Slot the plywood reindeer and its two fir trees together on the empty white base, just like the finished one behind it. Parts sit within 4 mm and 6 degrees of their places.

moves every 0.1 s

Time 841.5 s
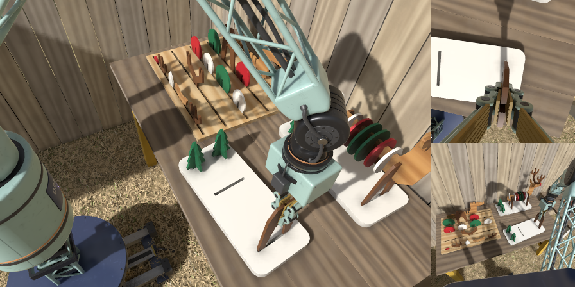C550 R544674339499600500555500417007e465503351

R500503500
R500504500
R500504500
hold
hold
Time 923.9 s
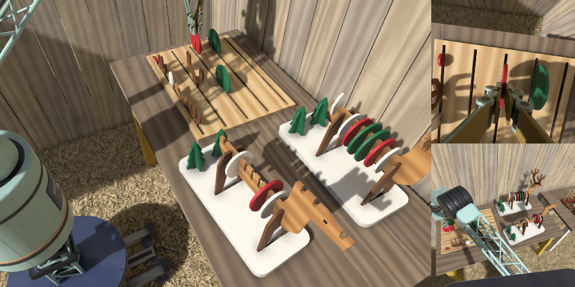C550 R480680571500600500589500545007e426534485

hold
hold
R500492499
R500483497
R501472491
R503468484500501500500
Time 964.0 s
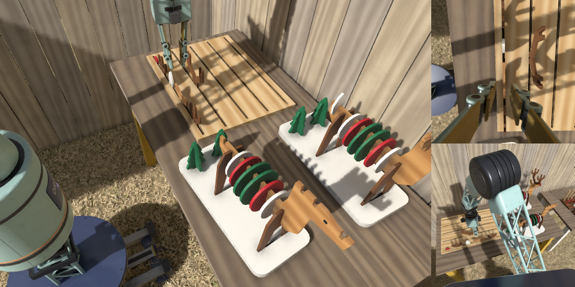C550 R465667493501600498595500533031e417489441

R479523547502488501500
R482527542502491501500
R485530534502495501500
R490530523
R494528514
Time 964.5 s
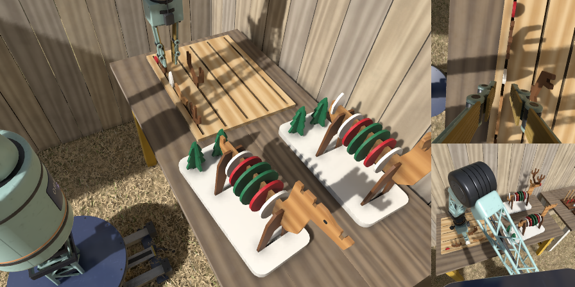C550 R456680512500600498589501545031e416500458

R498521507
R500514502
R501507500
hold
hold
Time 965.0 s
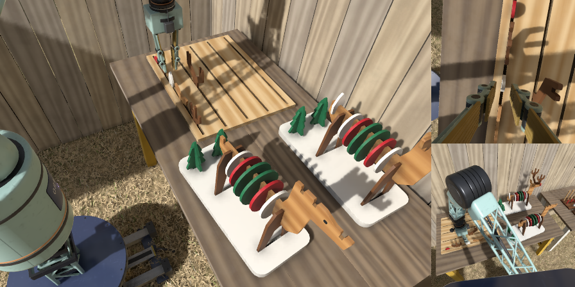C550 R455687514500600499589501545031e418504462

hold
R500506500
R500513500500500499500
R500522500
R499525500
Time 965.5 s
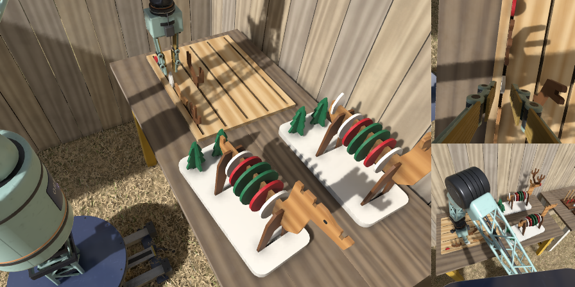C550 R455692514500600500589500545031e420506464

R500522499
R500514500
R500506500
hold
hold
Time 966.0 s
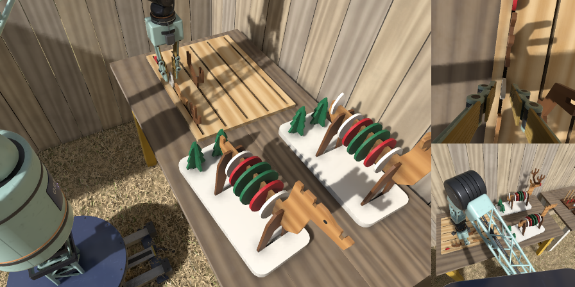C550 R455699514500600500589500545031e422511467

R500499499501500500469
hold
hold
hold
hold
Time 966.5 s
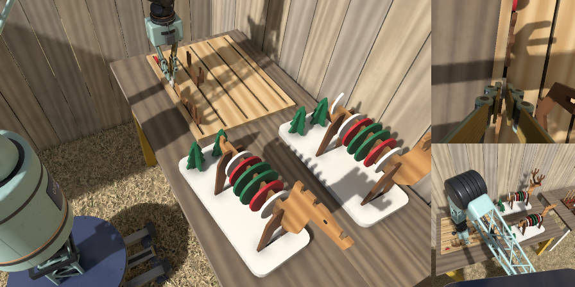C550 R455699514500600501589499545007e422510467

hold
hold
R500495500
R500490500
R500486500
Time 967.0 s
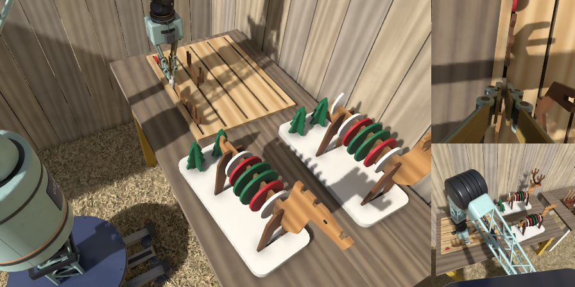C550 R455696514501600501589499545007e421509466

R500486500
R500487500
R500491500
R500496500
hold
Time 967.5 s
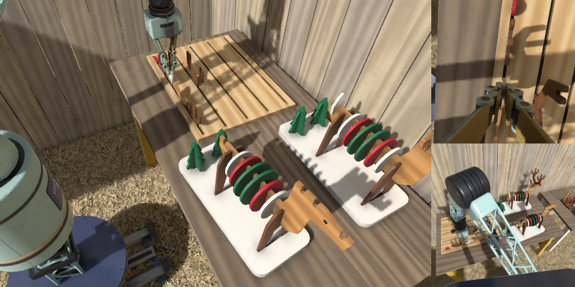C550 R455691514500600501589499545007e419506463

hold
hold
R500493500
R501483498
R502473493
R505469487499501500500
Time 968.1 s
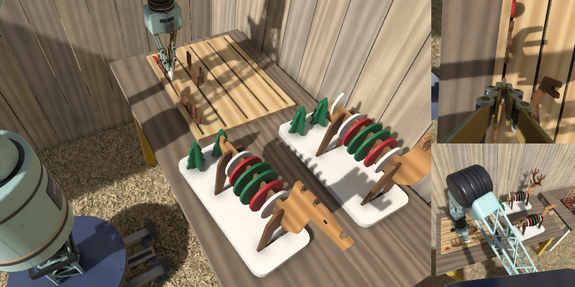C550 R456686513501600501589499545007e417501459

R510466477499505501500
R514465469499509501500
R518467460500512501500
R519472456499514500500
R520477453498516500500
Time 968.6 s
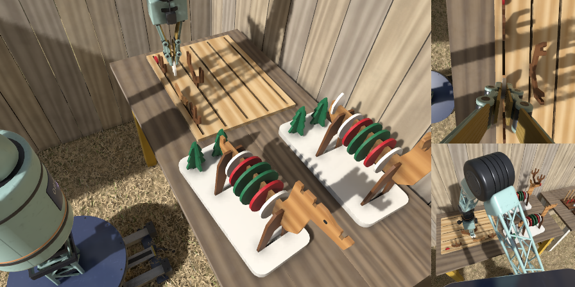C550 R463668495500600502596499529007e416489441

R520480452498517501500
R522481451498518500500
R522482451498519500500
R521483452498519500500
R521483451498519500500
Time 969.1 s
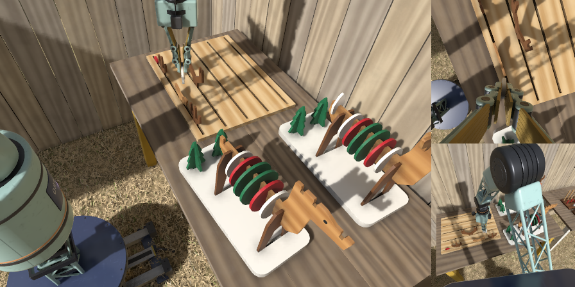C550 R475657470500600502600500496007e418480422

R520483452498519500500
R520483453498520500500
R521483453498520500500
R521484452497519500500
R521483452498519500500
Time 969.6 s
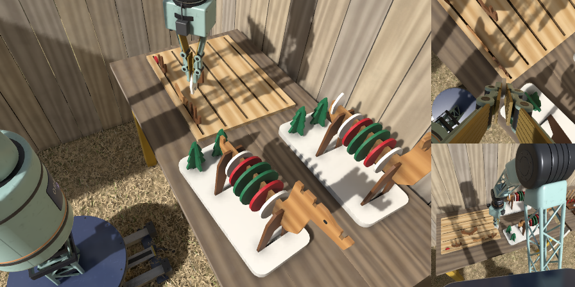C550 R484649448499600502594501465007e418475405

R521483452498519500500
R522482451498519500500
R522483451498519500500
R522484450497519500500
R522484450497518500500
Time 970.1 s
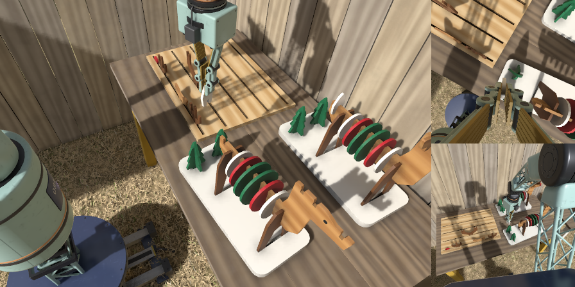C550 R497639420499600503574503432007e418472390

R522487451498517500500
R522491451498515500500
R520499456498511500500
R517506463497508499500
R512516474497504499500
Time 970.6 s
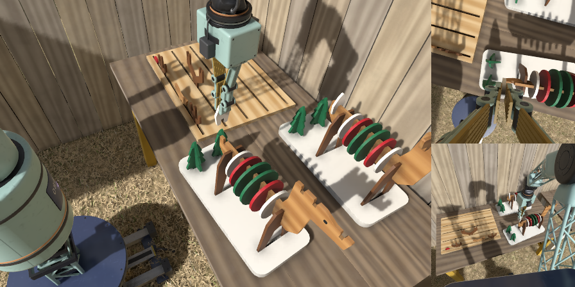C550 R507636396498600503556503417007e422472380

R507521484
R504520492
R502513497
R500506500
hold
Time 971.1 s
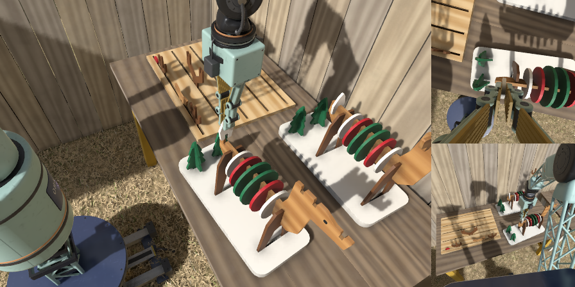C550 R509644392499600501555501416007e428475379

hold
hold
R500504500
R500507500501500499500
R500510500
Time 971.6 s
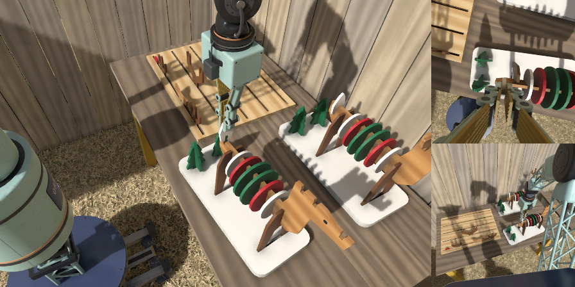C550 R509645392500600501555501416007e429476379

R499510499
R500514500
R500516500
R501515500
R500513500
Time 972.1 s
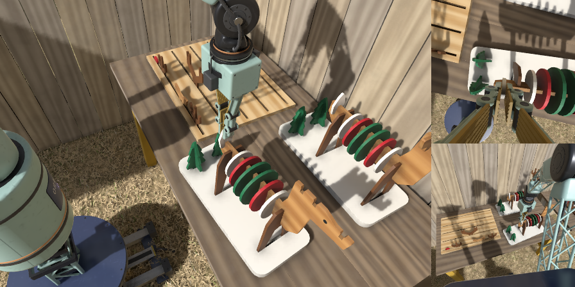C550 R509653392500600501555501416007e433478380

R500510500
R500507500
hold
hold
hold
R500501500500500500513
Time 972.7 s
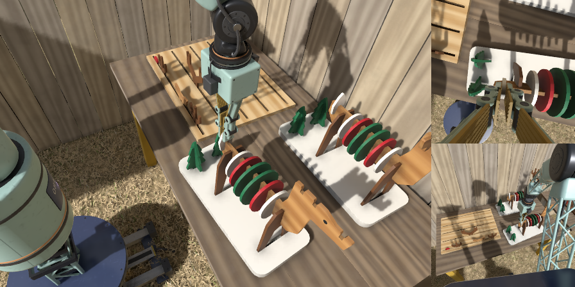C550 R509655392500600501555501416007e435479380

hold
hold
hold
hold
hold
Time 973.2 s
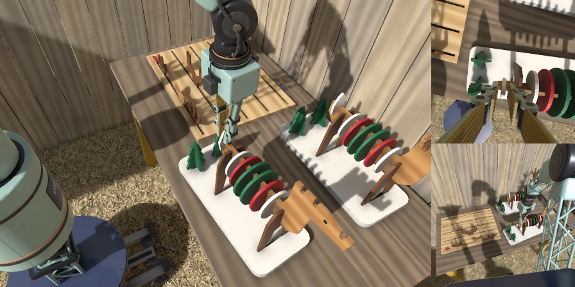C550 R509656392500600501555501416020e435480380

hold
R500492500
R500483500
R499475500
R500473500
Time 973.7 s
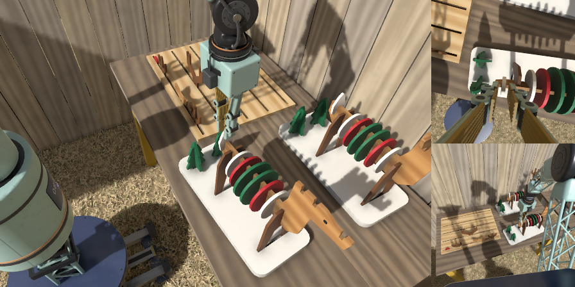C550 R509649392501600501555501416020e431477379

R499471502
R498470506
R494474514499502501500
R490479524499504501500
R484487537500508501500
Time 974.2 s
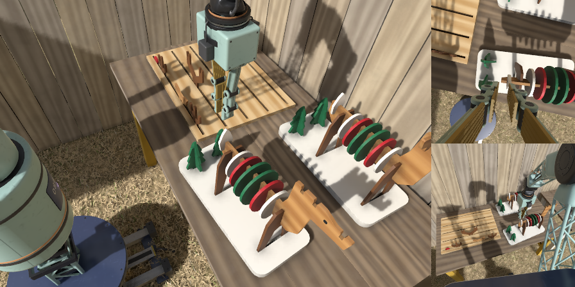C550 R507635397500600500552500415020e420472381

R480494546501512500500
R478502551501514501500
R478508552501514501500
R478513552501515501500
R477515552501516501503
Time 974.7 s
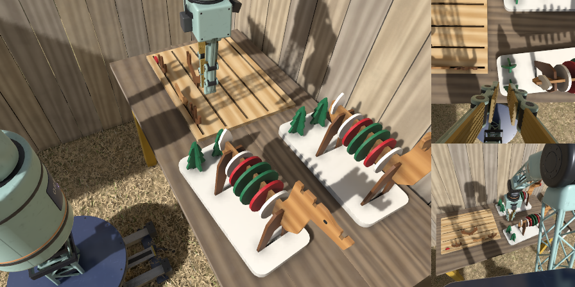C550 R497636420501600499533499406020e415471392

R477515551502517501500
R477515552502517501503
R477515552502517501500
R477516552502517501500
R477516552503518501500
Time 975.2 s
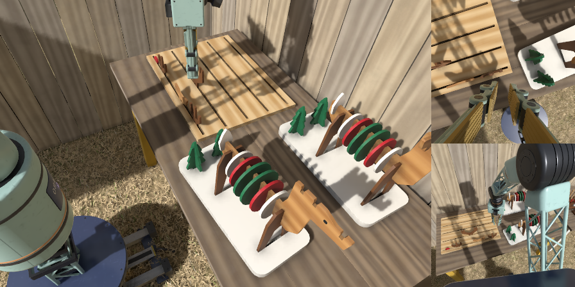C550 R483644450501600498499498400024e414474408

R477515552503518501504
R477515552502518501500
R477516552502518501500
R478515552502518501500
R478515552503518501500
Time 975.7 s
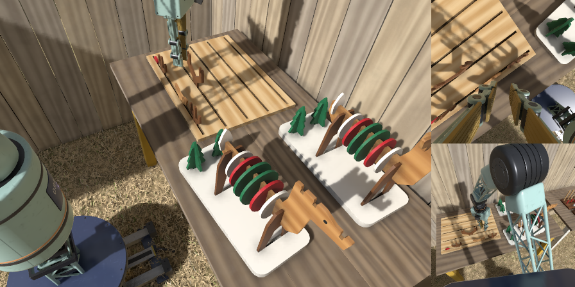C550 R472651474500600498470498405028e413479425

R478516552503518500500
R477516552502518500500
R477516552502518501500
R478515552502517501500
R478515552502517500500
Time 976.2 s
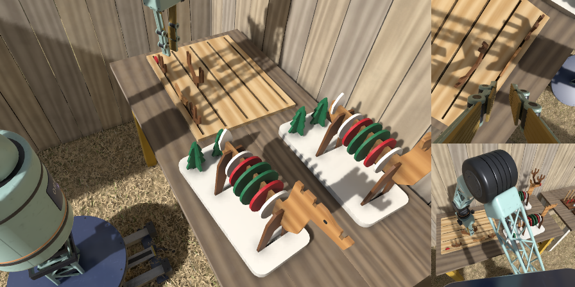C550 R459659503500600498438499422028e410487443

R477516552502517500500
R478518551503516500500
R478520551503515501500
R478524550502514501500
R480527548502513500500
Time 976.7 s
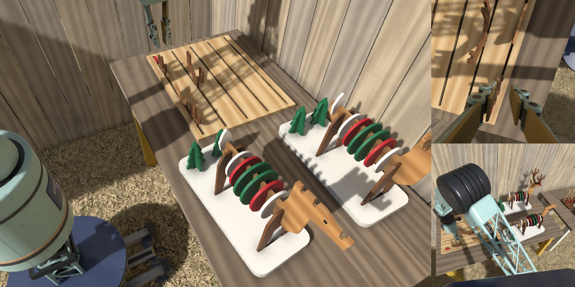C550 R447669530500600498418499442028e406498462

R481532546502512500500
R482535542502510500500
R485540535503506500500
R489542527
R494539517
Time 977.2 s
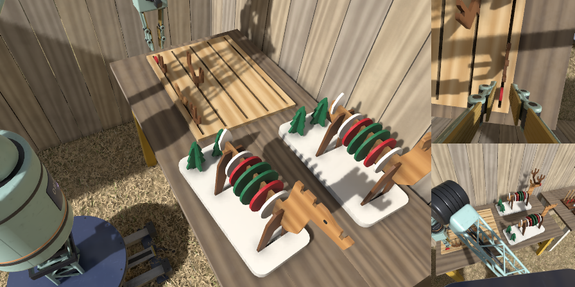C550 R438687550500600498411499455028e404514480

R497533510502500500500
R499523503
R500516500
R500507499
R500503500
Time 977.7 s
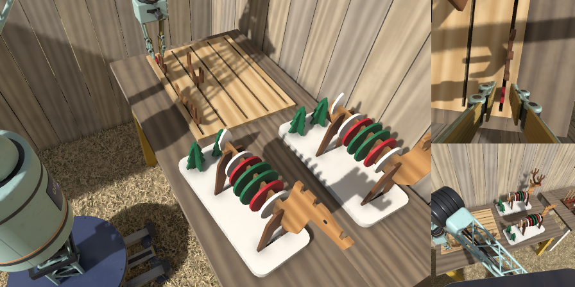C550 R437698552500600499411500455028e406521486

hold
hold
R499505499
R499510498
R499516499
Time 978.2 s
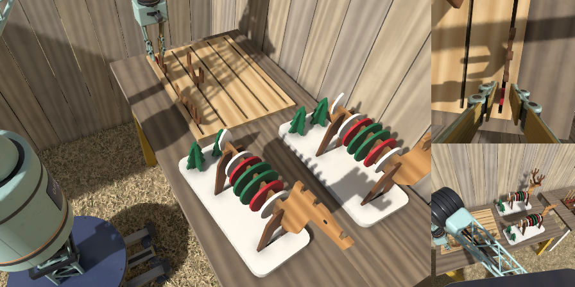C550 R437701552500600500411500455028e406522487

R500518500
R500515501
R500510500
R500505500
hold
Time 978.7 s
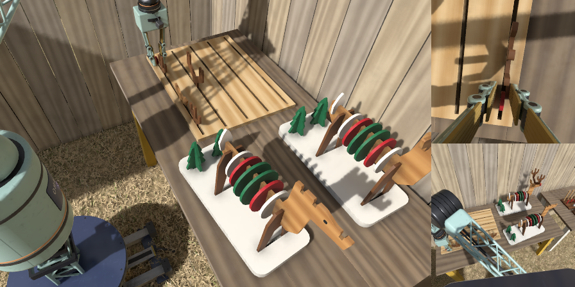C550 R437707552500600500411500455028e408527489

hold
R500499499500500500472
hold
R500500500
hold
hold
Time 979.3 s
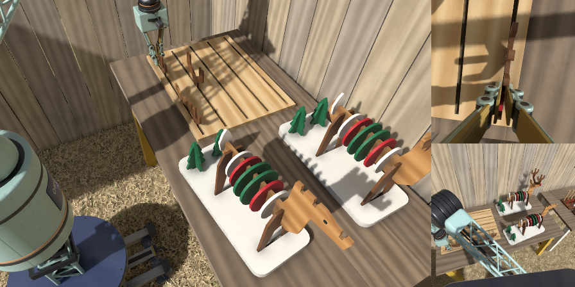C550 R437707552500600500411500455007e408526489

hold
R500499500
R500495500
R500490500
R500486500
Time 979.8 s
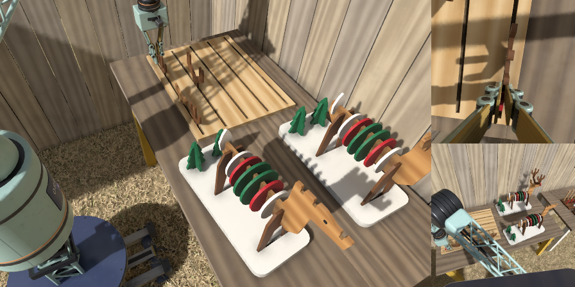C550 R437705552500600500411500455007e407525489

R500485500
R500487500
R500491501
hold
hold
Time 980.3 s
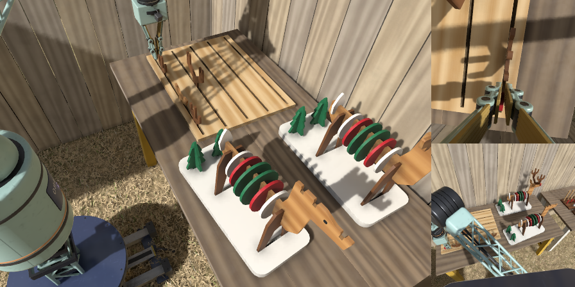C550 R436699552500600500411500455006e406522486

hold
R500492499
R500482499
R500470499
R501463500
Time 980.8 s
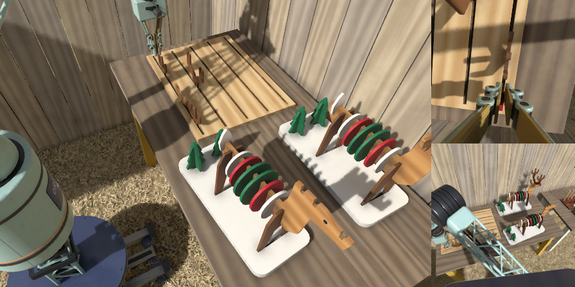C550 R436695551500600500411500455006e405517483

R503455495
R506449490
R510449481499498501500
R514453473499496501500
R519459465499495501500
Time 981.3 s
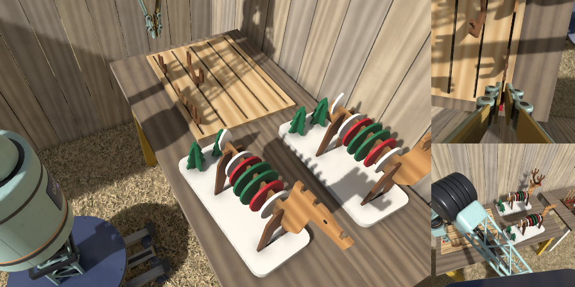C550 R441668544501600501412501452006e402501468

R521464460499494501500
R523471456498492501500
R525476454498492500500
R526480452498491500500
R527482450498491500500
